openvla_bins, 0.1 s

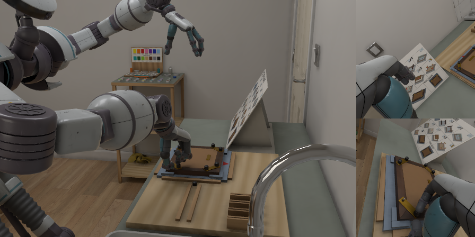R -6 159 1273, 1 96 28, 66 -22 72, 6, tips 24 38 133, 27 75 130, 9 54 93. L 18 -282 1644, 2 96 29, -90 -11 42, 119, tips 21 14 152, 30 -130 154, 6 -130 154. Base. Camera 574, -2 -96 -29

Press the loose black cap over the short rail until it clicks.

128 121 126 128 128 128 24 128 128 128 128 129 129 128 128 128 128 128 128 128 128 128 255 128 128 128 128 128 128 128 128 128 128 128 128
